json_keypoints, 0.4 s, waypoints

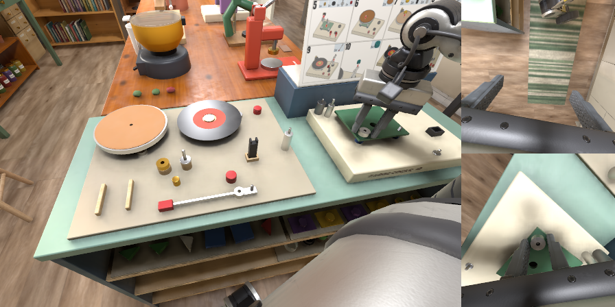R 250 -492 78, 0 0 -100, 86 52 0, 29. L 290 350 209, -1 0 -100, -87 50 0, 110. Base. Head -32 48. Camera 107 -42 394, 57 -35 -74, -53 -85 0
{"right": {"points": [250.0, -492.2, 198.4, 229.2, -505.1, 78.4, 271.5, -479.7, 78.5]}, "left": {"points": [290.5, 350.2, 329.1, 233.5, 382.4, 209.3, 346.0, 317.3, 208.8]}, "base": [0.0, 0.0, 0.000], "head": [-0.558, 0.836]}

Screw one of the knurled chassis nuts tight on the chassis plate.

{"right": {"points": [249.9, -492.6, 198.3, 247.1, -507.8, 78.2, 253.5, -477.1, 78.3]}, "left": {"points": [290.4, 350.3, 329.1, 233.4, 382.5, 209.3, 345.9, 317.4, 208.8]}, "head": [-0.555, 0.836]}
